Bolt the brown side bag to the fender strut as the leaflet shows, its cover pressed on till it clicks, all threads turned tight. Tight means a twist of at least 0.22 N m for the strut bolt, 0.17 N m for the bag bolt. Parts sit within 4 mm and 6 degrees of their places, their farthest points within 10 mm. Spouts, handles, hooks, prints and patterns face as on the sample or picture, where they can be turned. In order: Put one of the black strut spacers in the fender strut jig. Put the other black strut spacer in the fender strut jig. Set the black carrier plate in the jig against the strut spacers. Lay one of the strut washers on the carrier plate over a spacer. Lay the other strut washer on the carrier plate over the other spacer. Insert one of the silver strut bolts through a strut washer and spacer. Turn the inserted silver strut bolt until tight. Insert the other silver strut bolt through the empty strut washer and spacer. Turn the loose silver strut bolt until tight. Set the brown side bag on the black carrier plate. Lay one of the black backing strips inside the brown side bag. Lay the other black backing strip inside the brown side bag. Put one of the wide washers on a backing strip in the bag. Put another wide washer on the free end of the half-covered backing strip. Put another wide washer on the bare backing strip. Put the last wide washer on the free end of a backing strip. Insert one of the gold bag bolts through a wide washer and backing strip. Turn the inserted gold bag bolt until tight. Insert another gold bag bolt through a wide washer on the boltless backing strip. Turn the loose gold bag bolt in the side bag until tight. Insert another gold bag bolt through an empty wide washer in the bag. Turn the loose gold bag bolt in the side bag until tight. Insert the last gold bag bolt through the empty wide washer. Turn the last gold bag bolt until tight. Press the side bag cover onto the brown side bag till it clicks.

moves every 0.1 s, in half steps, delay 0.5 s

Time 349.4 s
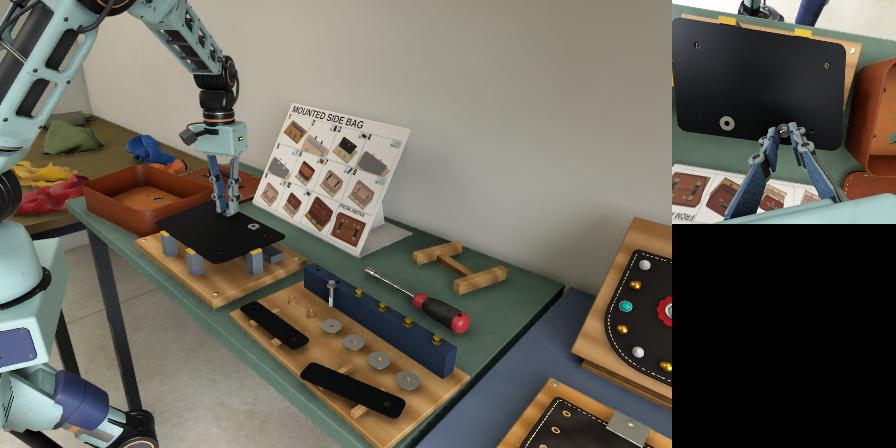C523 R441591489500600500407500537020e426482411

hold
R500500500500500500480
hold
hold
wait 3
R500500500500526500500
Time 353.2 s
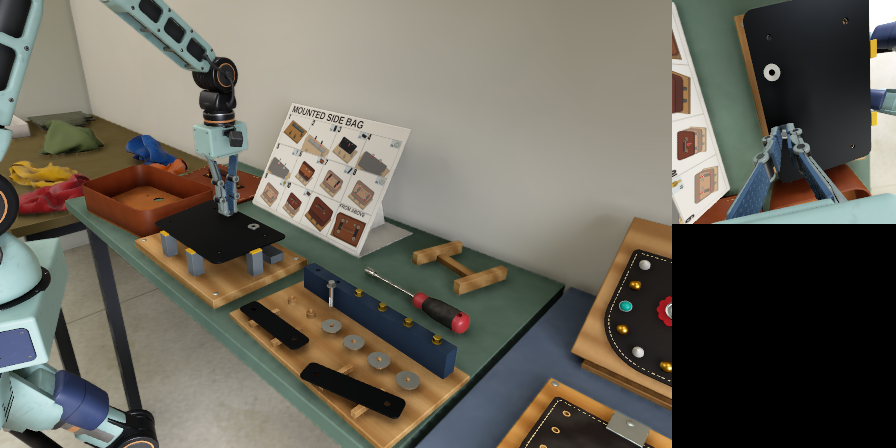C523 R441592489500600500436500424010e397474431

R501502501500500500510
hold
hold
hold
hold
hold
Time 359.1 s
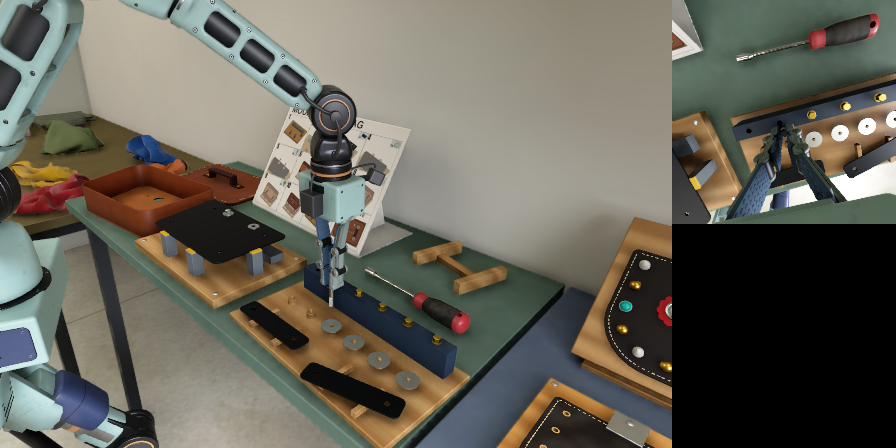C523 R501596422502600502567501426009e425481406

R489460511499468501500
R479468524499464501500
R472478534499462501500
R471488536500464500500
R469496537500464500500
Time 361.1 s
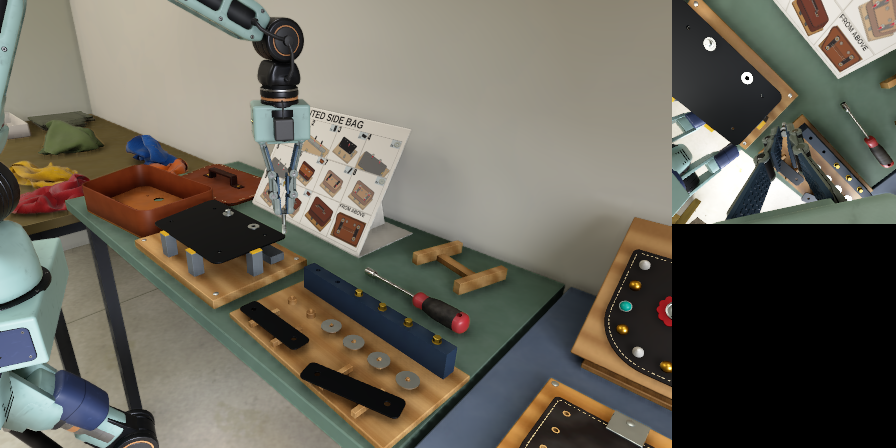C523 R477574451500600501596500528009e407471408

R468500539500462500500
R469502537500464500500
R468504539500464500500
R471504536500464500500
R478510529500468500500
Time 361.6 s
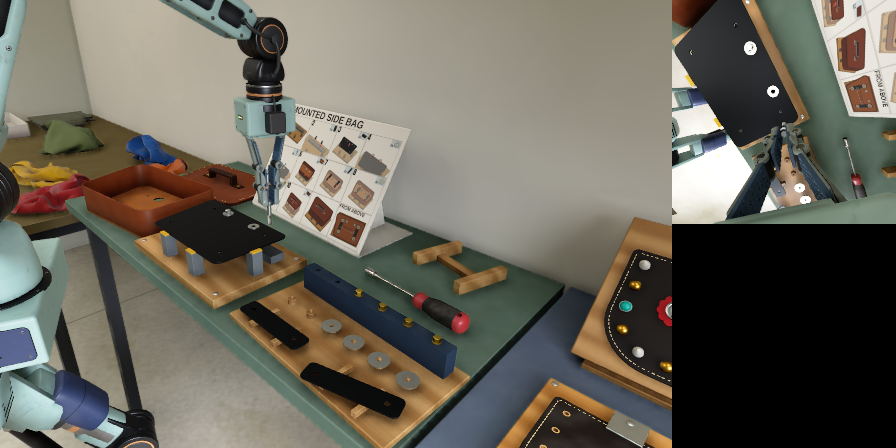C523 R468574461499600500581501559009e405471410

R486518520500474503500
R493524510501484501500
R497524503500494500500
R499516499500498500500
hold
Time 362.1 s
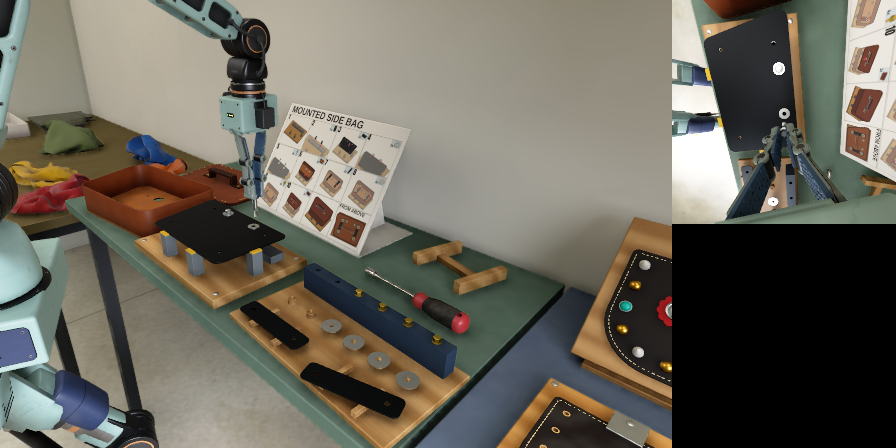C523 R460574470499600500559501581009e404471412

hold
hold
R500502500
R500506500
R499510501501500501500
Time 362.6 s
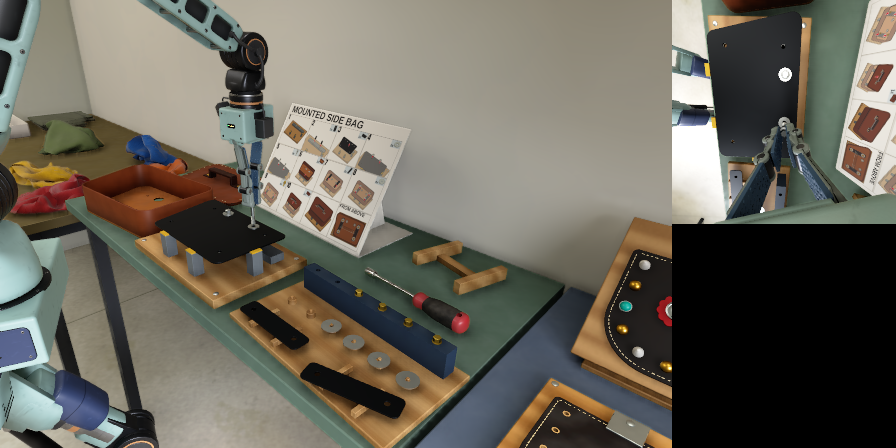C523 R458580473499600500547501588009e407472413

R499510501
R500510500
R500510500
R500510500
R500510500
R500510500
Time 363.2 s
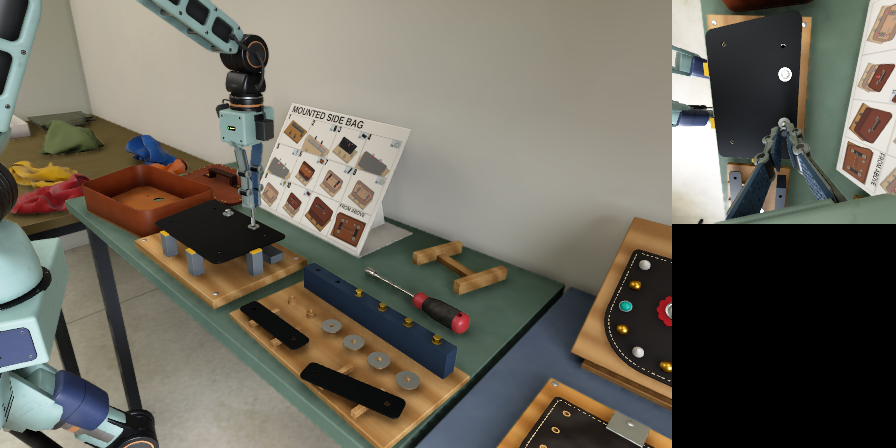C523 R458581473498600500547501588009e408472413

R500512500
R500512500
R500510500
R500510500
R499510499
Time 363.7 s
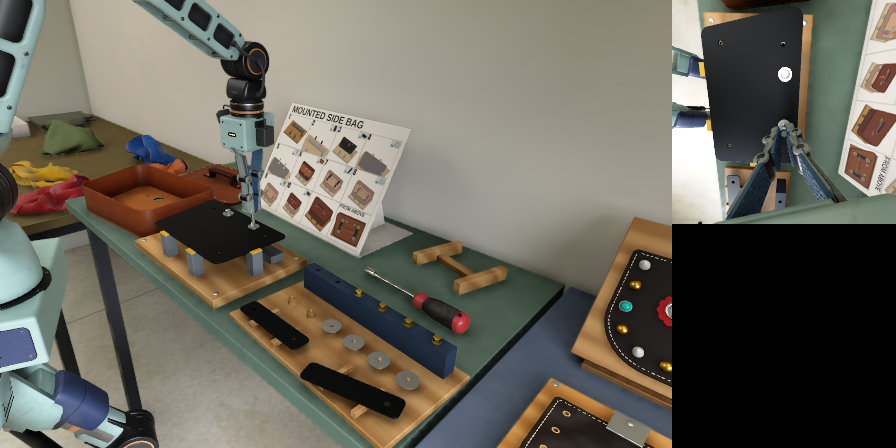C523 R458584473498600500547501588009e409473414

R500510500
R500510500
R500510500
R500508500
R500506500
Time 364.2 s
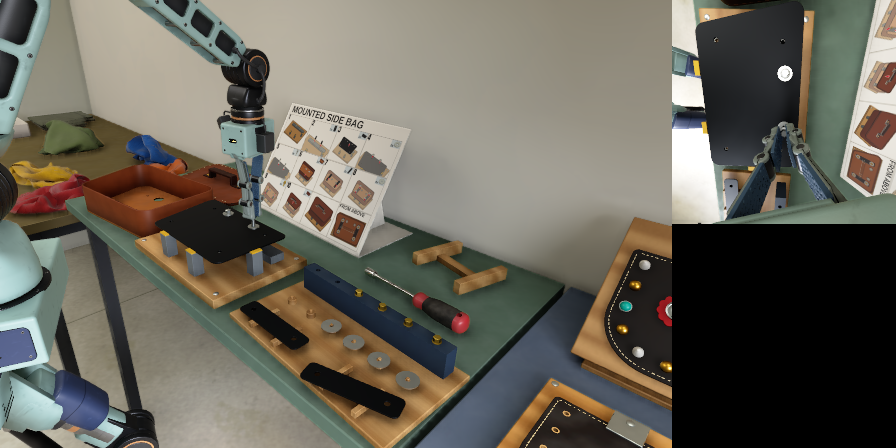C523 R458587473498600500547501588009e410474414

R500506500
R500500500
hold
hold
hold
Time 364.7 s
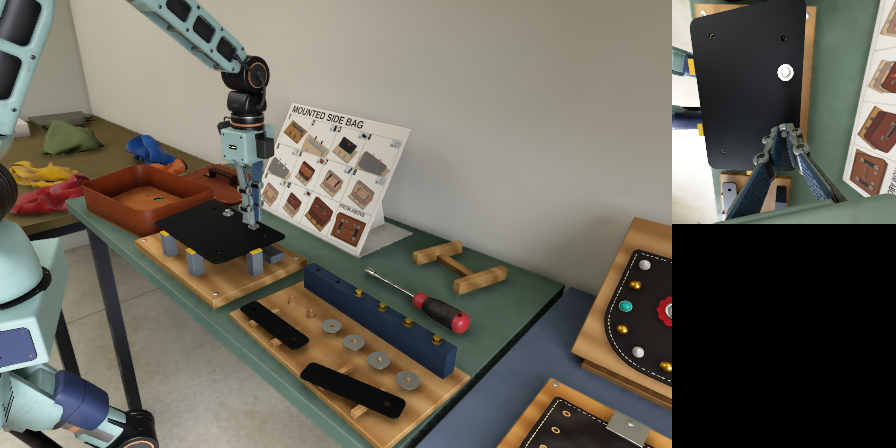C523 R458590473498600501547500588010e411474415

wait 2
R501500501500514497506
R503500500500536497500
R503500500500568497500
R503500500499596499500
R501500499500608500500
R501500499500612500500
R500500497500612500500
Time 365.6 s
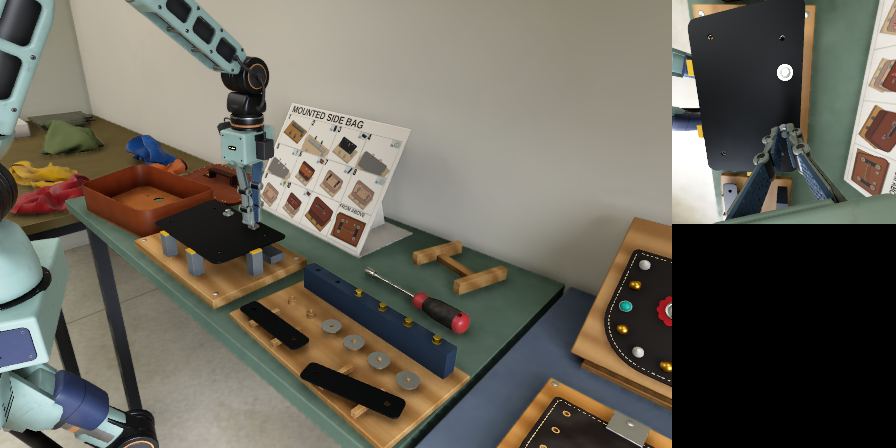C523 R458590473498600500548501588009e411474415

R500500497500610500500
R500500497499610501500
R500500497499610501500
R499500499499612501500
R497500497500612500500
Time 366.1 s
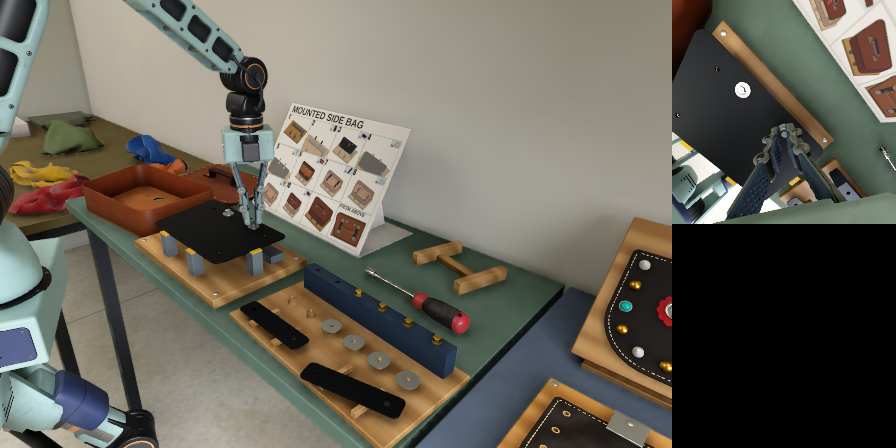C523 R458590473499600501598500518010e408473418

R497500497500612500500
R496500499499612501500
R497500500499610501500
R497500500500610500500
R497500500500610500500
